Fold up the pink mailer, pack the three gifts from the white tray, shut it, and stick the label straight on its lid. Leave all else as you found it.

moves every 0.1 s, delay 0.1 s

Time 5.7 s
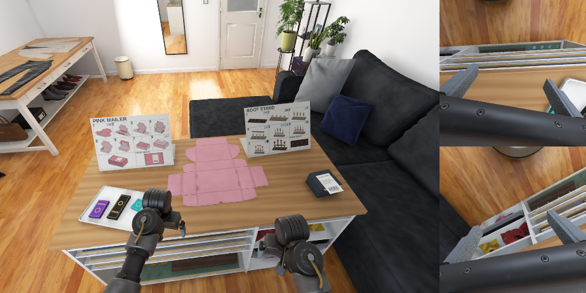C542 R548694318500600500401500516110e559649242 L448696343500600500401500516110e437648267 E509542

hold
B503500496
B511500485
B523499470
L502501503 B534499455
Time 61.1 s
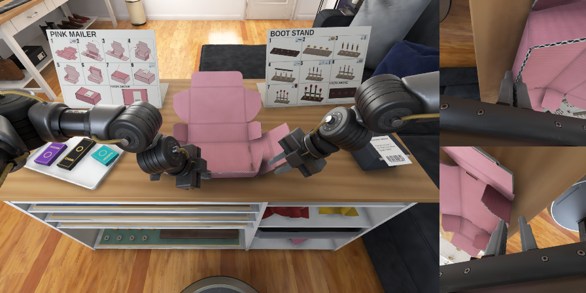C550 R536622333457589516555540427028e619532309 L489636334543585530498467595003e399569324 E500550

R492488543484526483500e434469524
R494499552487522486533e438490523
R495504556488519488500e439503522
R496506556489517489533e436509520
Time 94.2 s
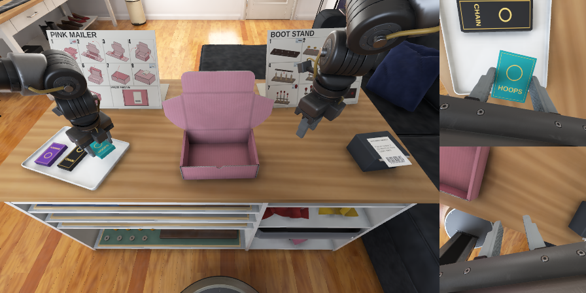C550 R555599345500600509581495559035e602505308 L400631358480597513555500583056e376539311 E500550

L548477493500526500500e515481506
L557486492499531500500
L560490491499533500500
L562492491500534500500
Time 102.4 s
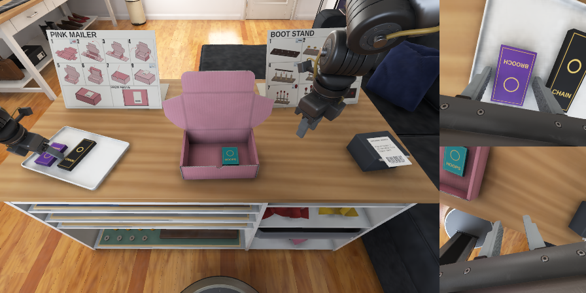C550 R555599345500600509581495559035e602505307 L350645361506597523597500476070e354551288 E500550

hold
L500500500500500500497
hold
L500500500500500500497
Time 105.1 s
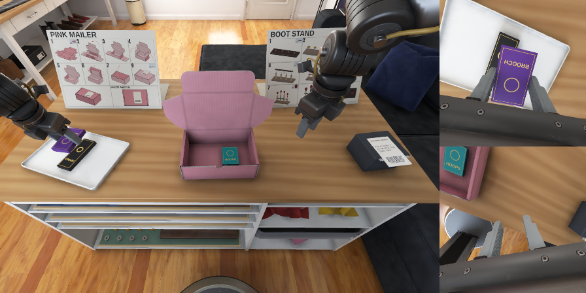C550 R555599345500600509581495559035e602505308 L383622357503597524599500486054e354540288 E500550

L562495493499495500500e524490528
L563495492500495500500e529491531
L562495493500495500500e534491533
L562495493500495499500e538491533
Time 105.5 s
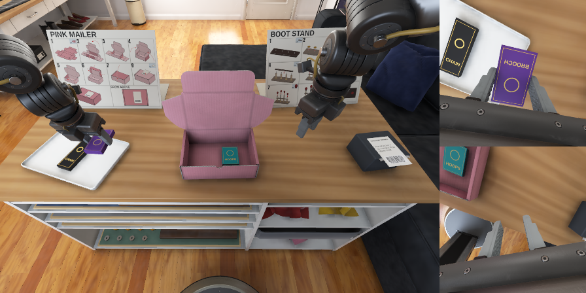C550 R555599345500600509581495559035e602505307 L409620354501597524600500493054e364536299 E500550

L561496493499495499500e543491533
L561497496500496499500
L560498498500497500500e552488530
L558500501500498500500e555484526
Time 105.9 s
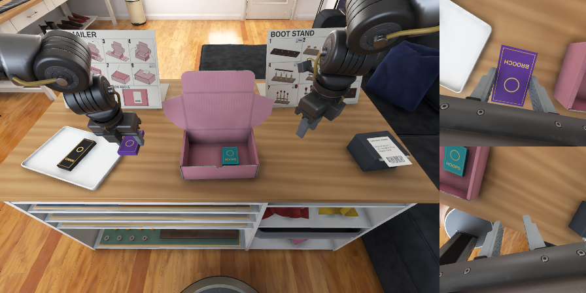C550 R555599345500600509581495559035e602505307 L437619352500597524600500500054e387531316 E500550

L556500504
L555502505500499500500
L554503506
L553503507
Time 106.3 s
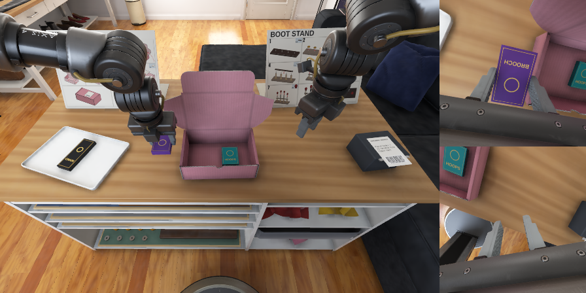C550 R555599345500600509581495559035e602505308 L458619353499597524600500502054e404528323 E500550

L553503507
L554503507e551503507
L550502506e548503504
L532501504e531501501
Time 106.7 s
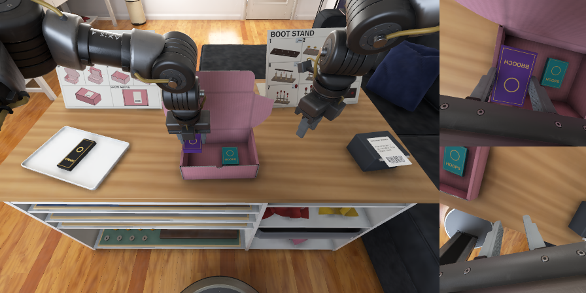C550 R555599345500600509581495559035e602505307 L480621356499597524600500502054e426530328 E500550

L512500501
hold
hold
L499500500500500499500
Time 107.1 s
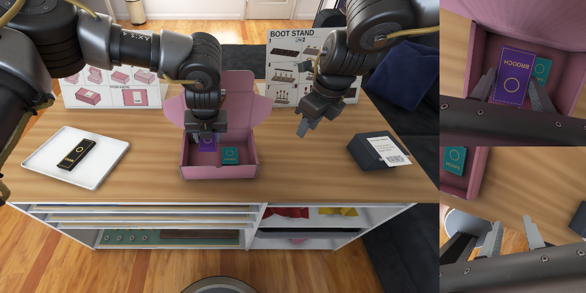C550 R555599345500600509581495559035e602505307 L489621357499597524600500502054e435530328 E500550

hold
hold
L500518501
L499537502
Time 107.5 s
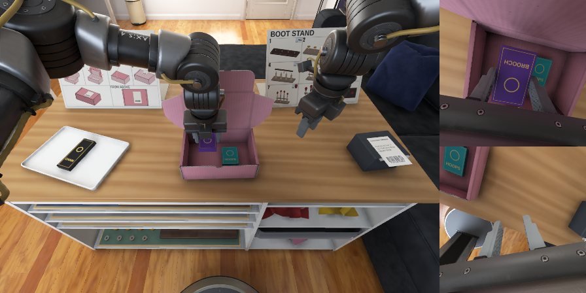C550 R555599345500600509581495559035e602505307 L488621357500597524600499502054e434530328 E500550

L499547502
L500544502
L500536501
L500526500500500500511
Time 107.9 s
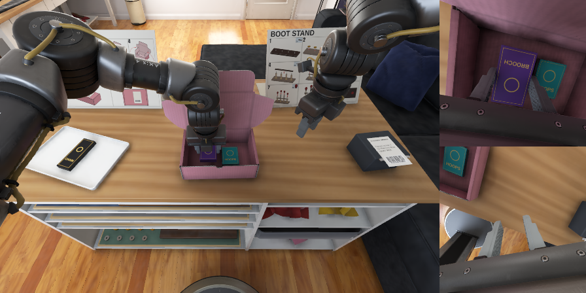C550 R555599345500600509581495559035e602505307 L488640357500597523600500502054e436545330 E500550

L500513500
hold
hold
hold
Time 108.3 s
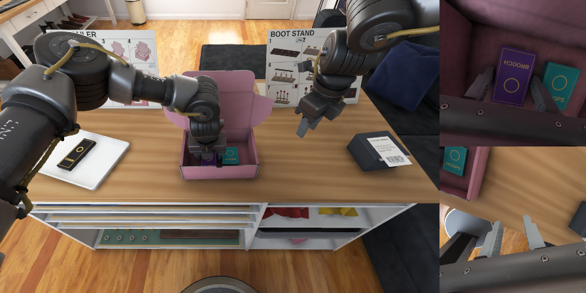C550 R555599345500600509581495559035e602505307 L488645358500597523600500502065e437548330 E500550

hold
hold
L500483498
L500465497
L500452494e495462496
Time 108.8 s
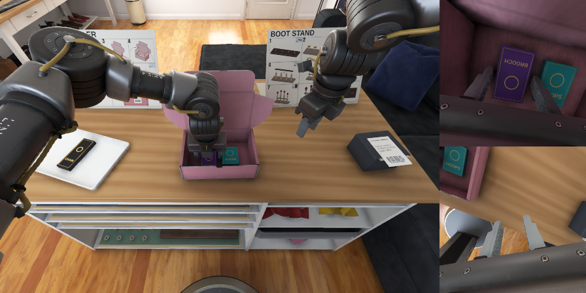C550 R555599345500600509581495559035e602505307 L488638357500597524600499502065e435543330 E500550

L496450491
L481457490
L463468491
L447483492
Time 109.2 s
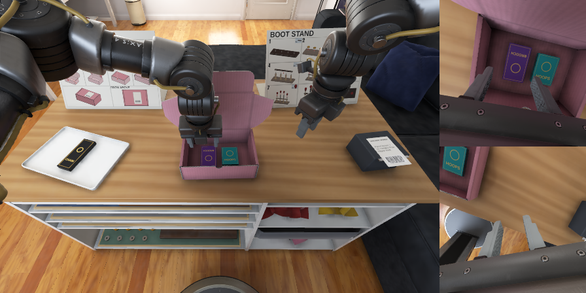C550 R555600345500600509581495559035e601505308 L483622354500597524600500502065e430532329 E500550

L439493492
L434498493
L436499494e441498481
L436500495500501501500e441500477
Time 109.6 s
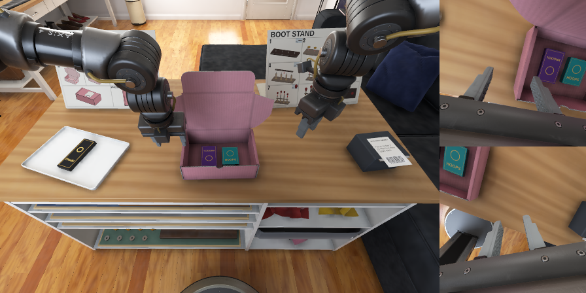C550 R555600345500600509581495559035e602505307 L458619351500597524600499502065e407528324 E500550

L436501498499503500500e443502473
L436502502498505500500
L435503506498506501503
L437504509498508501500
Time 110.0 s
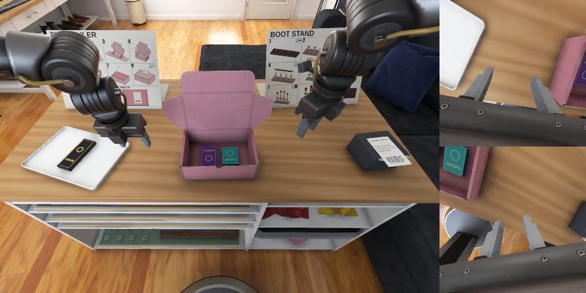C550 R555599345500600509581495559035e602505308 L429619351501598522600500496065e378530310 E500550

L437505510497509501500
L438505511497509500500e470507474
L437506511497509501500e475505476
L437505512498509501500e481506481
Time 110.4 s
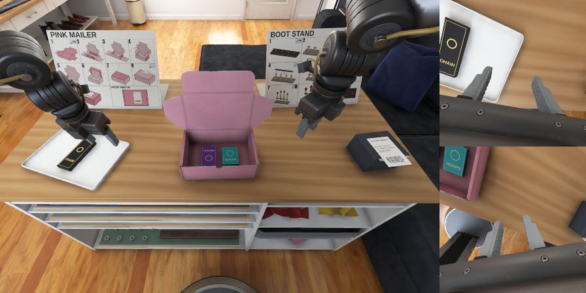C550 R555600345500600509581495559035e602505307 L405621355503598518599499485068e366533301 E500550

L438506511498509501500e486505485
L439508511498509501500
L444512510498508501503
L463523507499506501500e498520503
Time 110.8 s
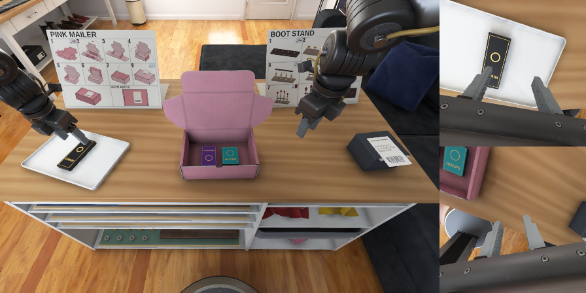C550 R555599345500600509581495559035e602505307 L377625360505599514596499471068e360536294 E500550

L482532503
L495525500
L500509500500500500500
hold
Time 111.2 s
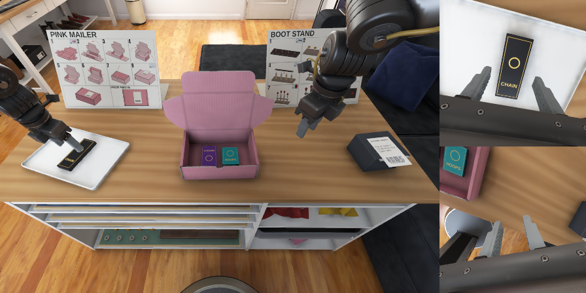C550 R555600345500600509581495559035e602505307 L373634361505599513595499469071e360543295 E500550

hold
L500500500
hold
hold
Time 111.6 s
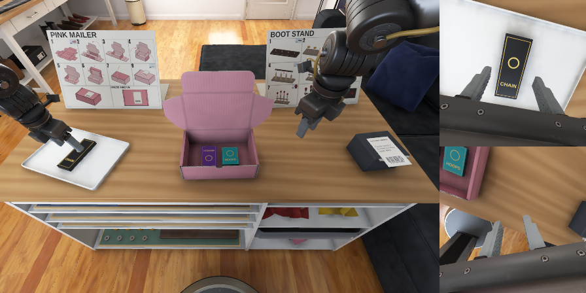C550 R555600345500600509581495559035e602505307 L373634361505599513595499469071e360543296 E500550

hold
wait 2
L501511498500500500497
L501522496500501500500
L500528496
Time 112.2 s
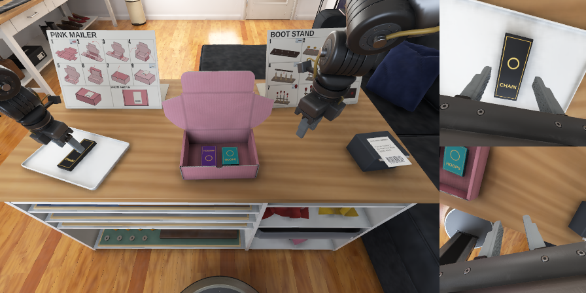C550 R555600345500600509581495559035e602505308 L373637360505599512595499468068e360544296 E500550

L500524499500500500497
L500514500
hold
hold
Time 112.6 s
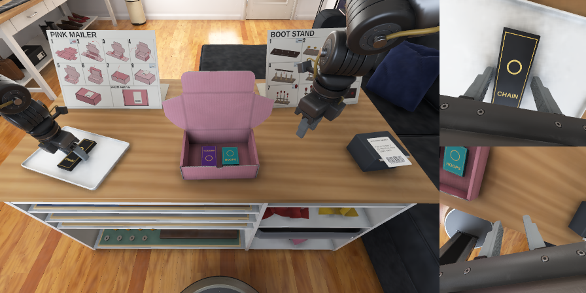C550 R555600345500600509581495559035e602505307 L373645360505599512595499468065e360549297 E500550

L500499500501500500497
hold
L500500500500500500497
hold
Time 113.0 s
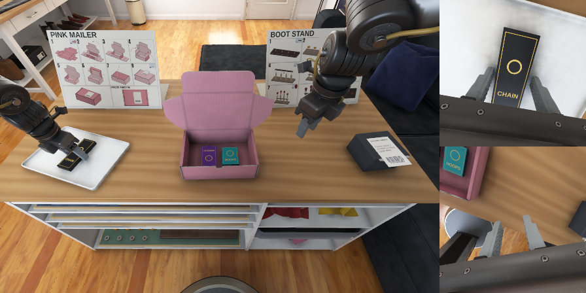C550 R555600345500600509581495559035e602505308 L373645360505599513595500468059e360549296 E500550

L500500500500500500497
hold
L500500500500500500497
hold
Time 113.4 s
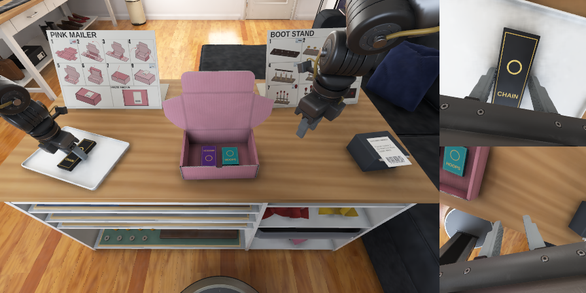C550 R555600345500600509581495559035e602505308 L373645360505599513595500468053e360549297 E500550

L501500500500500500497
hold
L500500500500500500497
hold
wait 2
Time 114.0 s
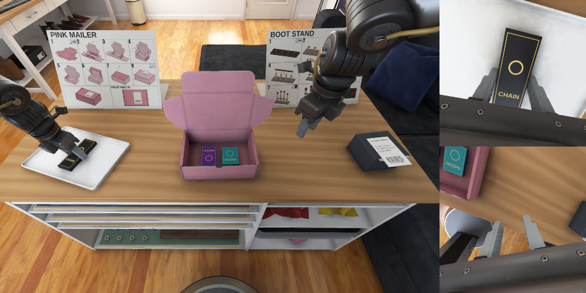C550 R555600345500600509581495559035e602505308 L373645360505599513595500468050e360549297 E500550

L500481500
L501463500500501500497
L509454499500504500500
L519458497500509500500
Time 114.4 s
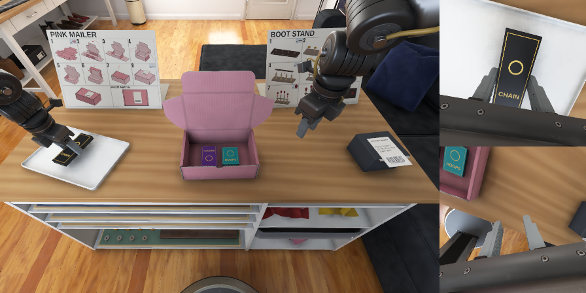C550 R555600345500600509581495559035e602505308 L374634360505599513594499466050e359543295 E500550

L535467495500518500500
L549479492499526500500e509483507
L559488490499531500500e514486513
L563491490500533500500e517487516
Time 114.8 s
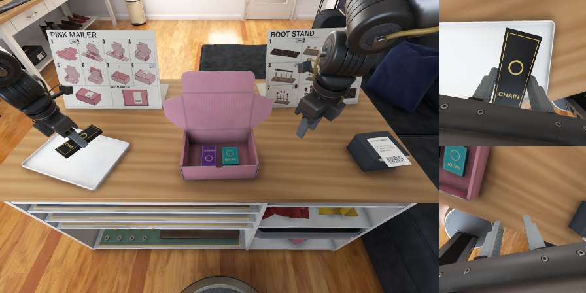C550 R555600345500600509581495559035e602505308 L389624358508599511581500442050e360537295 E500550

L563493489500533500500e519491518
L562493489500532499500e523490520
L562494489500532499500
L562494490500531499500
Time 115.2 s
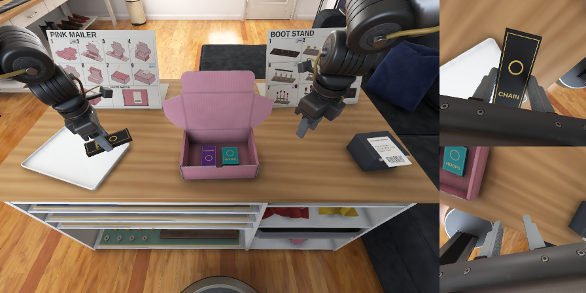C550 R555599345500600509581495559035e602505308 L415621353512599506546500411050e368532303 E500550

L562495492500528500500
L561496494499524500500
L558497497499517499500
L557499500500511499500e543497523
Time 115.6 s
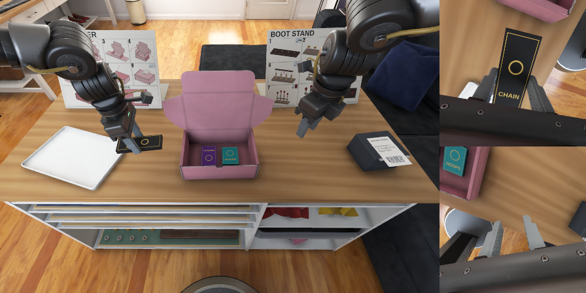C550 R555599345500600509581495559035e602505307 L440619350514599501510499400050e383529313 E500550

L555501503500506500500e544497521
L555502505e546500520
L555503505e545503517
L554503506e546505515
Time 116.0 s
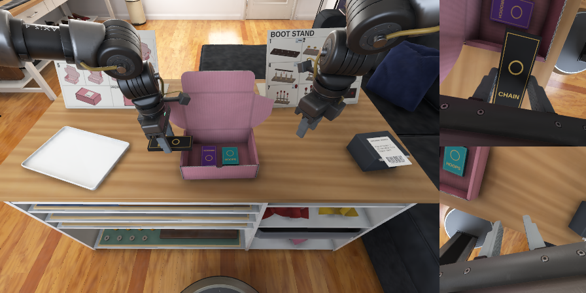C550 R555599345500600509581495559035e602505307 L463619351514599499502499400050e401529322 E500550

L553503506e547504512
L553502506
L554502505
L551502505
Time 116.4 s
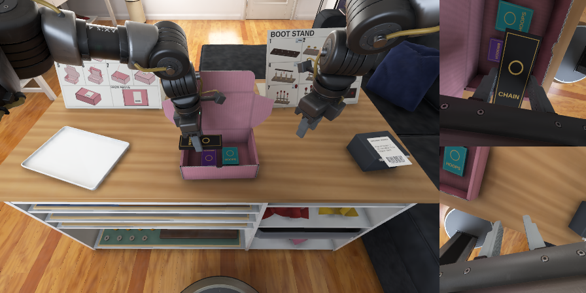C550 R555599345500600509581495559035e602505307 L485621354514599499502499400050e422530327 E500550

L532502503501500499500
L512501501
hold
hold
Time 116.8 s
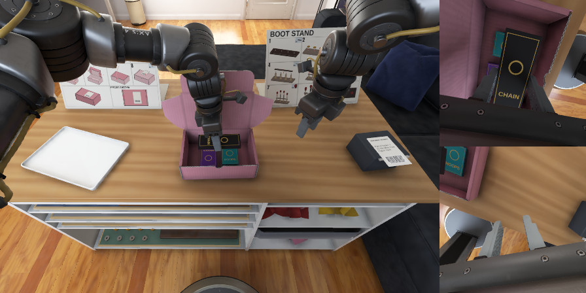C550 R555599345500600509581495559035e602505307 L497621355514599500502500400050e435532328 E500550

hold
hold
L499516500
L497532500
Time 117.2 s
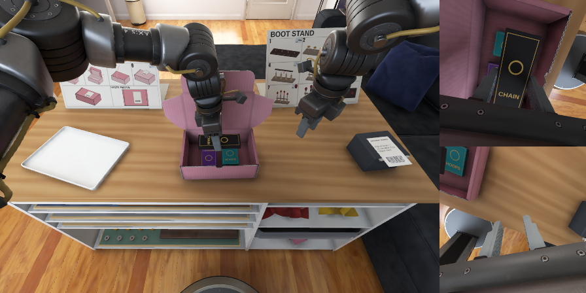C550 R555599345500600509581495559035e602505308 L496623355514599500502500400050e434533329 E500550

L497540500
L499536500
L499530499
L500521499500500500511
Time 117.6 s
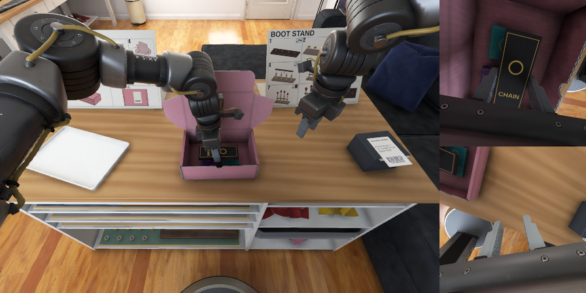C550 R555599345500600509581495559035e602505307 L496638354514599500502499400050e435544330 E500550

L500511500
hold
hold
hold
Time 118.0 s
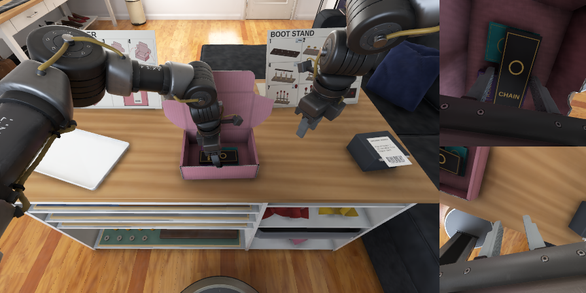C550 R555599345500600509581495559035e602505307 L496641355514599500502499400061e436546330 E500550

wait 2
R482491509500488499500 L500485499
R466483519500476498500 L500470497
R459479528500469497500 L499458492
R464482533499466497500 L496454485500499500496
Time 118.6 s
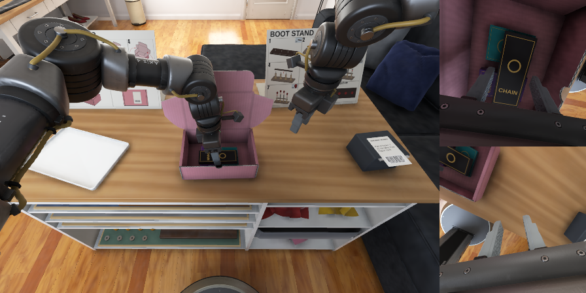C550 R546595350500600508566494575035e590502311 L496634354514599500502500400061e433539330 E500550

R473485540497465498500 L491451484500495501500
R480488545496465498500e453506514 L483452488500490502489
R484490547495465498500e449514516 L471459495500483503500
R485491544495467499500e444518515 L461464500501478504493
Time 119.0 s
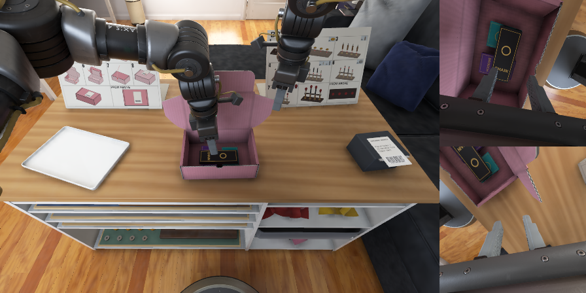C550 R536589367500600503522497597035e570504317 L491614349513599502512501401050e425526327 E500550

R490494528498479499500 L457468504501476505500e474472487
R496497512500491500500 L456468506501477505494e479465483
R502499501501498500500 L460468512500484505500e484467483
L465469520500493505500e491472485
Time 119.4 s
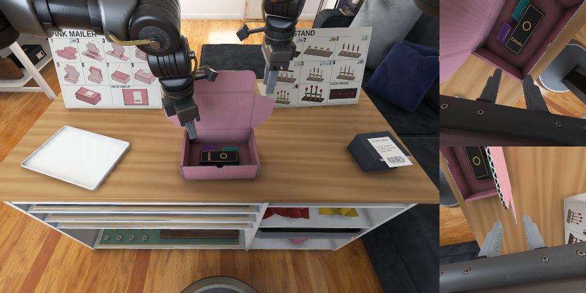C550 R533587377500600500497500600035e560507318 L474600350505600507543504410037e416513320 E500550

L473475532498508504500e505480491
L480479543496522503500
L487483549495531502500
L492486546496532502500
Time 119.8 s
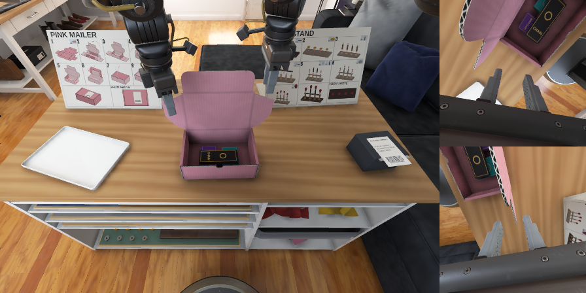C550 R533587377501600500497500600035e561507319 L463591362501600503533503406037e419508318 E500550

L497491529498522501500
L500496511
L499500501501502500500
hold
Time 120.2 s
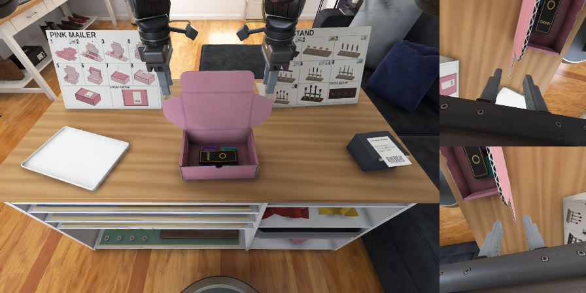C550 R533587377500600500497500600035e560507318 L461587375500600499502499400037e431508319 E500550

hold
hold
hold
hold
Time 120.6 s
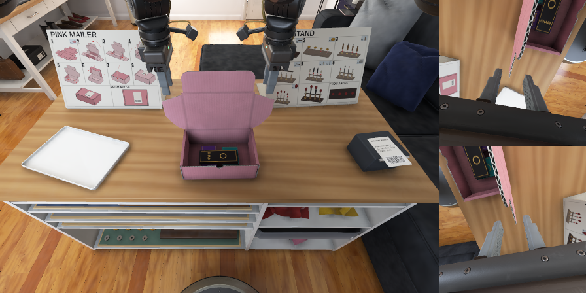C550 R533587377501600500497500600035e560507318 L461587375500600500502500400037e431508319 E500550

hold
R500499500
hold
hold
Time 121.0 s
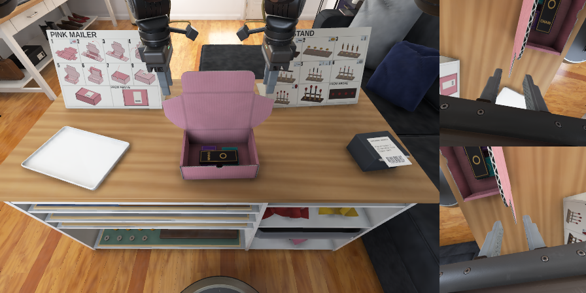C550 R533587377501600500497500600035e560507319 L461587375500600500502500400037e431508319 E500550

hold
hold
R500513499500501500493e506511506 L499513500500500500492
R500526499500501500480e510521511 L499526500500500500479
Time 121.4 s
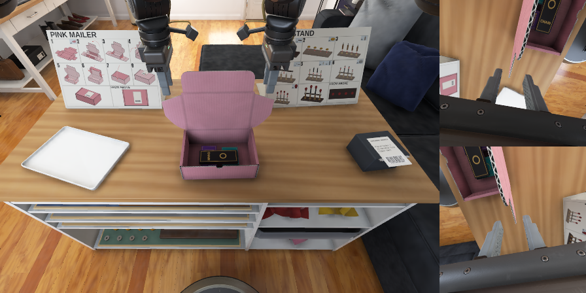C550 R533589377501600501497499600035e561508320 L461589375500600500502500400037e430509320 E500550

R500532500e509521510 L500532501
R500528501 L500527501
R500515499500500501500 L500515499
R500504498 L500504499
